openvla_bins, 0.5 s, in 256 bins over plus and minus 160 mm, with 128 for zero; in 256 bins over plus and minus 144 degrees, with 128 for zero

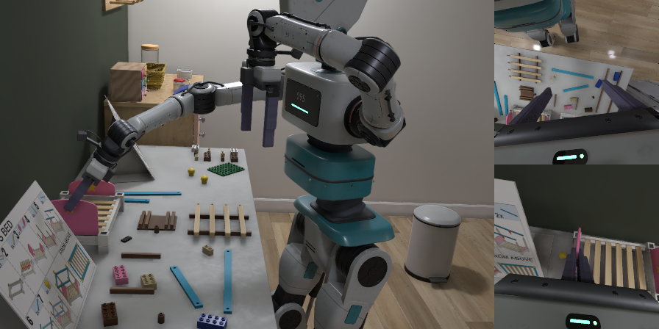R -492 113 1494, -61 76 23, -7 -34 94, 5. L 23 -75 1293, -6 94 33, 37 33 -87, 128. Base. Camera 772, 6 -94 -33

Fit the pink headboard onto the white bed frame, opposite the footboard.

127 130 128 128 128 128 0 128 128 128 128 128 128 255 128 128 128
